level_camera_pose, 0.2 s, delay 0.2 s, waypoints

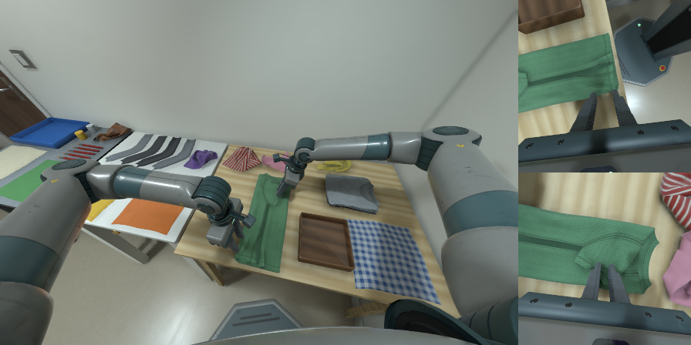R 93 629 472, -26 97 5, 20 0 98, 17. L -71 579 225, 14 99 -3, -29 1 -96, 35. Base. Camera 661, 0 73 68, 100 0 0
R523657368474597505520500598017 L482645306514599497471501404035 B500500500

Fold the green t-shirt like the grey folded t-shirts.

R532657368474596505521500598017 L482645306514599497470501405035
